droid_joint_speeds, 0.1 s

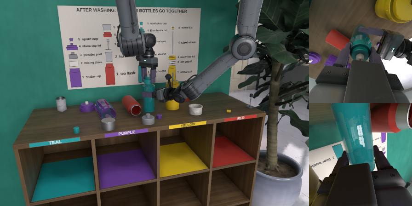R joints 5 8 -64 55 30 23 -153, 435 42 1005, 82 55 -14, -56 83 0, 67. L joints 14 -10 -10 77 -70 -97 24, 437 43 1077, 0 -1 -100, -85 -53 0, 53. Torso joints 768. Base. Camera -744 362 1354, 91 -27 -32, -29 -96 0

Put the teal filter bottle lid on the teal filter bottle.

[0.00, 0.00, 0.00, 0.01, 0.00, 0.00, 0.00, 0.39, -0.03, 0.00, 0.02, 0.03, -0.06, 0.00, -2.05, 0.54, -0.001, 0.000, 0.000, 0.00]
